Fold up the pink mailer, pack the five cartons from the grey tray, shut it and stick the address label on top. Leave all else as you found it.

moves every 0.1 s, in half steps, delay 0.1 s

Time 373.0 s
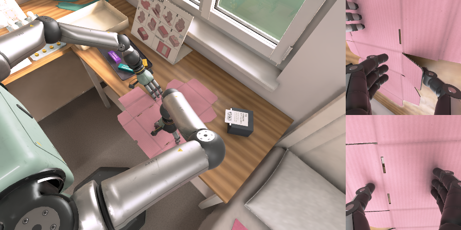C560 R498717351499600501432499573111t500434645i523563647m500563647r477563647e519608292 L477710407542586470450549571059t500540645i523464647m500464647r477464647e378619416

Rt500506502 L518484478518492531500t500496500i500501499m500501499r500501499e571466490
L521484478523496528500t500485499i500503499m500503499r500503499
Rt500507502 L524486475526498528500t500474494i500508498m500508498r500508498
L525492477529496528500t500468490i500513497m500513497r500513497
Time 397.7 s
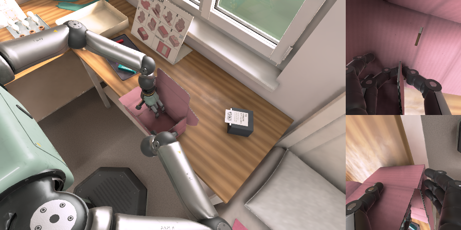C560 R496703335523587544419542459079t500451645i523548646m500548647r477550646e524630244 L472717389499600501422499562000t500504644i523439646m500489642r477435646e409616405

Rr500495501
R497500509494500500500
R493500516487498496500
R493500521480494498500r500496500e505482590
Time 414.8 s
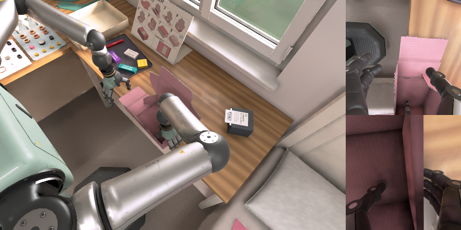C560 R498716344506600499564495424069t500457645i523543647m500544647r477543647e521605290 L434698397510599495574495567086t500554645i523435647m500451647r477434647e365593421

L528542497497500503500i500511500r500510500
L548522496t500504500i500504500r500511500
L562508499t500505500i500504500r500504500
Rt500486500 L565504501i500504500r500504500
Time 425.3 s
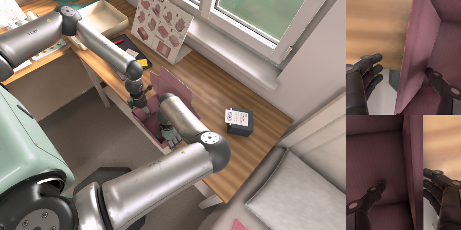C560 R498716344506600500564496424069t500457645i523543647m500544647r477543647e521605290 L460713383500600508572505431082t500551645i523452647m500452647r477452646e405605410

Li500517500m500516500r500516500
Li500513502m500512502r500512502
Lt500495499i500518498m500518498r500518498
Lt500477500i500518497m500518497r500518497
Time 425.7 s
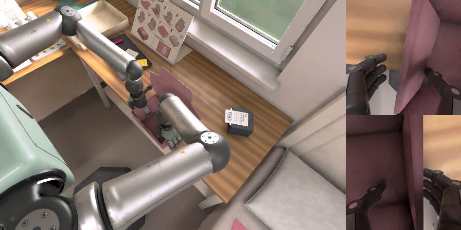C560 R498716344506600500564496423069t500457645i523543647m500544647r477543647e521605290 L460713383500600508572505431072t500551645i523463648m500462647r477462647e405605410

Li500518496m500518496r500518496
Li500516496m500515497r500515497
Rt500489500 Li500514496m500513497r500513497
Li500513496m500513497r500513497
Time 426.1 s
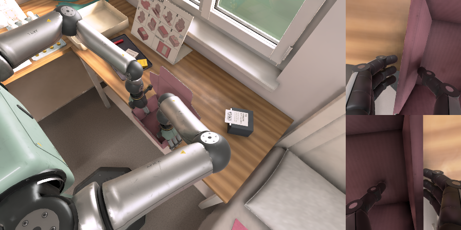C560 R498716344506600500564496424069t500457645i523543647m500544647r477543647e521605290 L460713383500600508572505431036t500535646i523483644m500481644r477481644e406605409

L497502503500502500500i500512497m500512497r500512497
Li500511497m500512497r500512497
Li500511497m500512496r500513496
Rt500489502 Li500512496m500513495r500513495
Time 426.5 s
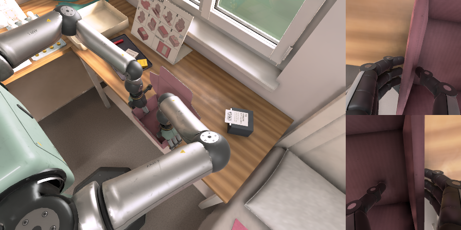C560 R498717344506600499564495424069t500457644i523543647m500544647r477543647e521606290 L459713384500600508572505431021t500532646i523494641m500493642r477492642e405605410

Li500513494m500513494r500513494
Lt500494499i500514492
Rt500488502 L504500496496500496500t500485496i500493504m500493504r500494504
L500500503488500489500t500472491i500497503m500498502r500499502
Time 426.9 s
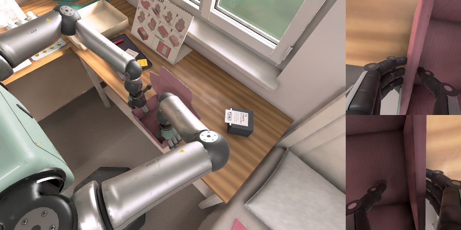C560 R498717344506600499564495423068t500458644i523543647m500544647r477543647e521606290 L459713384500600508572506431019t500534646i523499640m500497641r477496641e405605410

Rt500487502 L496502507483500483500t500464485i500503499m500505499r500506498
L492502511478498482500t500472488i500511495m500511495r500512494
L490500513478500482500t500474489i500513494m500514494r500515494
Rt500489502 L492498511481500482500i500512496m500513495r500514495
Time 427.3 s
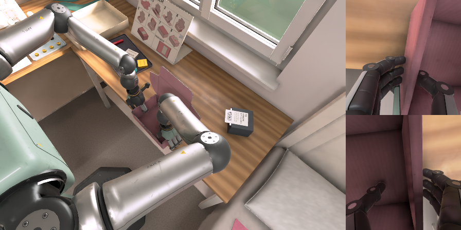C560 R498717344506600499564496423070t500456644i523543647m500544647r477543647e521606290 L459713384510599497572490431004t500518642i523497642m500496643r477494643e394606415

L493498510484500485500
Rt500490502 L494498506487500488500r500513494
Rt500491502 L497498506490498490500i500510495
Lt500477490
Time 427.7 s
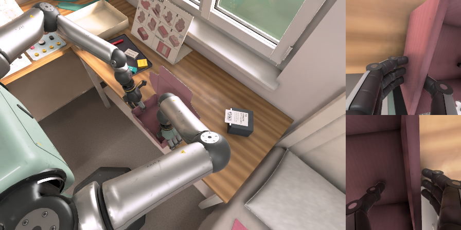C560 R498716344506600500564496423071t500455645i523543647m500544647r477543647e521605290 L458713385521597485569475433005t500520643i523500643m500498643r477497643e382608418

L499498501503500503500
Rt500492501 L500498500512500511500
L500500500517500517500
L501502499520500519500t500475489i500511494m500513494r500514493
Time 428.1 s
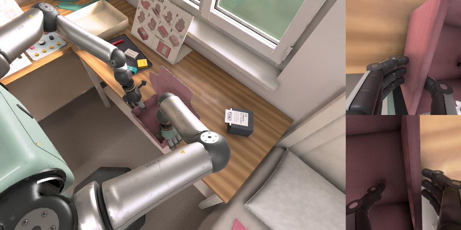C560 R498716344506600500564496423070t500456645i523543647m500544647r477543647e521605290 L458713385521597486570475433004t500521644i523501642m500499643r477497643e384607418

L501504499520500519500
Rt500492501 L501506499520498519500
L500506500516498515500
L499506501509500508500t500476490m500513492
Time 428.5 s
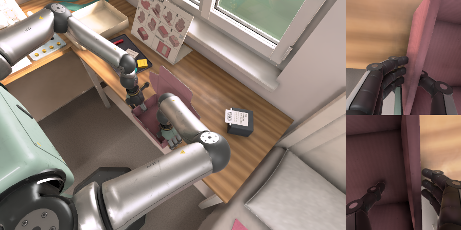C560 R498716344506600500564496423070t500455645i523543647m500544647r477543647e521605290 L458713385506600502572497431004t500520643i523501643m500499643r477497643e398605413

Rt500493501
hold
L499508501t500477491i500513493r500514492
R500506494 L499506501
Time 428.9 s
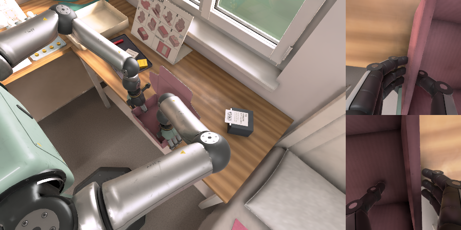C560 R498716344506600500564496423070t500455645i523543647m500544647r477543647e521606290 L458713385503600506572502431004t500520643i523500643m500499643r477497644e401605412

R500466497t500493501 L500502500
R497428500t500496500 L499498499
R496406502t500503499
R496412499t500505499e502440504
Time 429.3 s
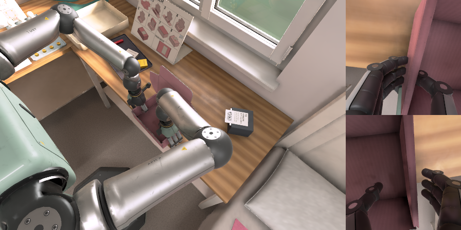C560 R498709344508600497563492423076t500450646i523543647m500544647r477543647e521601291 L459713386502600505572502431004t500520644i523501643m500499643r477497644e401605412

R497428497e497436506 Lt500478492i500513492m500514492r500515492
R499454499e495450509
R500482500t500502500
hold
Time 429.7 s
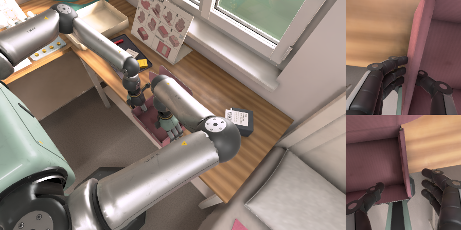C560 R498695344510599496563491423072t500454645i523543647m500544647r477543647e521588291 L458713385502600506572502431004t500520644i523501643m500499643r477498644e401604412

hold
Li500514491m500515491r500515491
hold
R497498497
R497496494 L499500499
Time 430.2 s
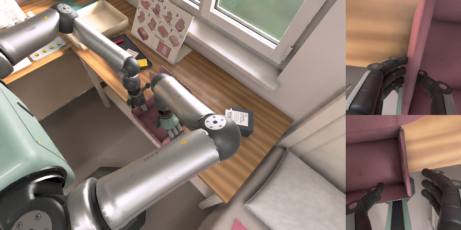C560 R498694344509599495563490423071t500455645i523543647m500544647r477543647e521588291 L458713385502600506572502431004t500520644i523501643m500499643r477498644e401604412

L497500497
hold
hold
hold
Lt500479492i500515490m500516490r500516490 B504505500
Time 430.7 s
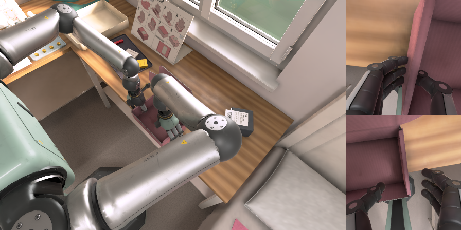C560 R498693344509599495563491423071t500455645i523543647m500544647r477543647e521588291 L458713385502600506572502431004t500520644i523501643m500499643r477498644e401604412

B512515500
R499500501 B522527500
B529536500
B533541500
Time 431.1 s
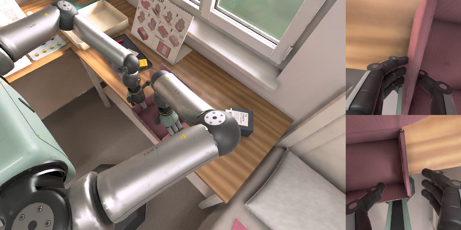C560 R498693350509599496563491423071t500455645i523543647m500544647r477543647e521588298 L458712391502600506572503431004t500521644i523501643m500499643r477498644e400604419

B533540500
B527532500
B518522500
hold
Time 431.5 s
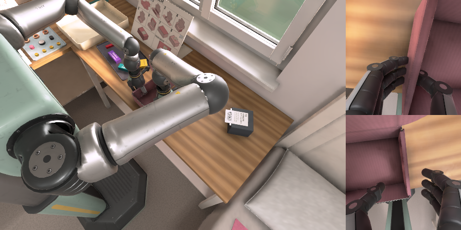C560 R496694374510599495563490423071t500455645i523543647m500544647r477543647e519588319 L456713415503600505572501431004t500521644i523501642m500500643r477498643e398604441

hold
hold
hold
hold
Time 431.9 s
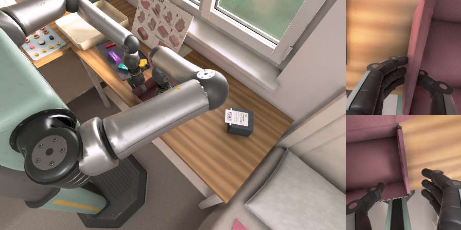C560 R496693374509599496563491423071t500455645i523543647m500544647r477543647e519587322 L455712416502600506572502431004t500521644i523501642m500500643r477499643e398604443

hold
hold
hold
hold
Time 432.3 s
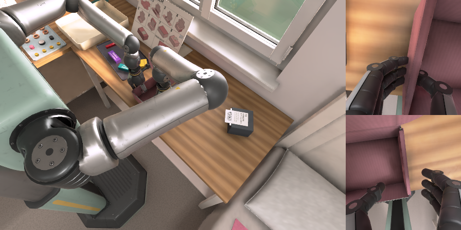C560 R496693375509599495563490423071t500455645i523543647m500544647r477543647e519588322 L456713417502600505572502431004t500521644i523501642m500500643r477499643e398604443

hold
R499498501503500503500t500501500i500499500m500498500r500498500 L499498499500500500500t500483494i500511493m500512492r500511493
R499496504507498507500t500505500i500495500m500495500r500495500 Lt500494499i500504498m500504498r500504498
R499496504509498508500t500508500i500492500m500492500r500492500 L501498496t500501500i500499500m500499500r500499500
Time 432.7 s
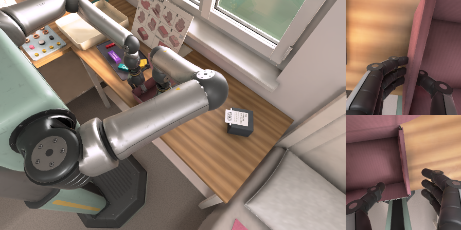C560 R495693375509600496563492423070t500455645i523543647m500543647r477543647e519588321 L455713417503600505572502431004t500521644i523501642m500500643r477499643e398604443

R500496503509498508500t500511500i500489500m500489500r500489500 L503496494501500501500
R500496503507498510500t500512500i500488500m500488500r500488500 L504496493503498503500t500501500
R499496504507498510500t500512500i500488500m500488500r500488500 L505492491i500500499m500500499r500499500
R499496504509498508500t500502500i500499500m500499500r500499500 L505476491t500503500i500497500m500497500r500497500
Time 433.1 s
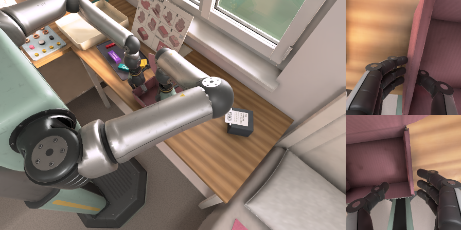C560 R495693377503600502565499424053t500463645i523534647m500534647r477534647e522588316 L456712416502600506572503431008t500523645i523499643m500498644r477497644e400604443

R499496504509496508500t500509498i500495499m500495499r500495499 L504456493501500501500t500507500i500488501m500489501r500489501
R499496504509498508500t500502500i500498500m500498500r500498500 L503434494t500509500i500481503m500482503r500484502
R499496504509498508500t500505500i500495500m500495500r500495500 L504424493499500499500t500505500i500483503m500483503r500485502
R499504501t500510498i500494499m500495499r500495499 L521440487484506490500t500501500i500489502r500490502
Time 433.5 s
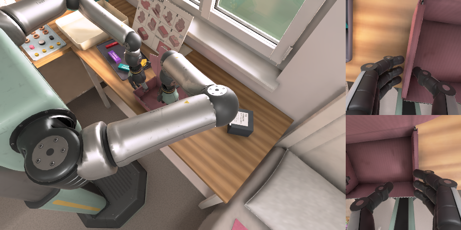C560 R495692378496600508566509425036t500473645i523526647m500526646r477526646e524589311 L457704415501600507573504431023t500529645i523489644m500489645r477488645e401599443

R497512500t500501500i500499500m500499500r500499500 L538460481471510484500t500498500i500494501
R497514500t500503500i500498500m500498500r500498500 L528484488479508488500t500497500
R497512500t500498501i500501501m500500501r500500501 L510502496491504495500t500497500
R499514499 L501512499t500497500m500499500r500499500
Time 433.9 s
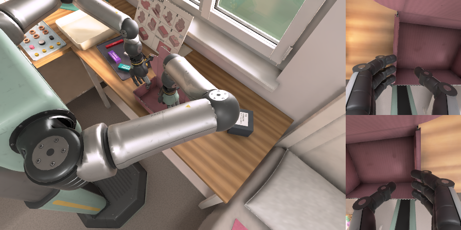C560 R495694379493599510566512426028t500477644i523523646m500523646r477523646e524591310 L463695412509599494569490429034t500530645i523478646m500478646r477478646e395596446

R500516497 L499516499t500497500
R499516499 L496516499t500497500
R497514497i500500499 L497514500
R497512497 L496516502
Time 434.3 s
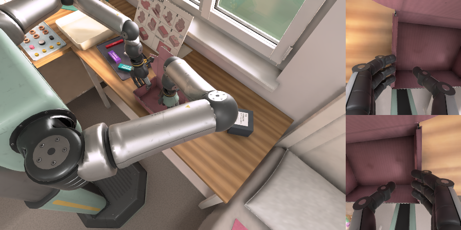C560 R495698379493599510566512426029t500476645i523523647m500523647r477523647e524593310 L463698412509599492568488428031t500526645i523478646m500478646r477478646e395598446

R500510500 L497520500t500499500r500497502
R501508499m500501500r500501500 Lm500497502
Lr500494503
Ri500501501r500502500 Lm500495503r500493504
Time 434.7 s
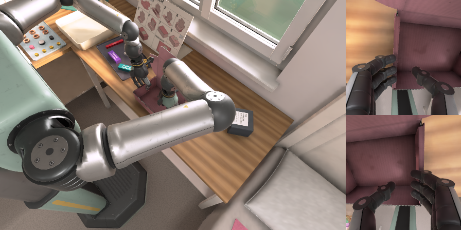C560 R495699379494599510566512426028t500476645i523522646m500522647r477522647e524594311 L463698412509599493568488428027t500525645i523478646m500480645r477481644e395598445

Ri500502501 Lm500494503r500492504
R504498496500502503500m500503500r500503500 L499510499499498499500t500502500i500497500m500491503r500489504
R510462490499512504500 L493476504499488499500t500505500i500494500m500487503r500485504
R518426481499526504500i500503501 L483440512496474499500m500486503r500484504
